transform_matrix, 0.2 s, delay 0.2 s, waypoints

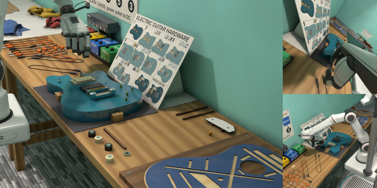R 494 231 886, 0 -5 -100, 8 -100 5, 20, tips 24 37 155, 24 95 156, 9 62 106, -14 57 94, -30 55 85. Base. Camera -66 -1515 1520, 40 82 -41, 90 -43 2
matrix: 0.997 0.078 -0.001 0.494 0.078 -0.995 -0.054 0.231 -0.005 0.054 -0.999 0.886; gripper: 0.020; thumb: 0.024 0.037 0.155; index: 0.024 0.095 0.156; middle: 0.009 0.062 0.106; ring: -0.014 0.057 0.094; little: -0.030 0.055 0.085
base: 0.000 0.000 0.000

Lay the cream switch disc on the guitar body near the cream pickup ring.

matrix: 0.959 0.285 0.011 0.515 0.285 -0.958 -0.033 0.343 0.001 0.035 -0.999 0.876; little: -0.030 0.056 0.084
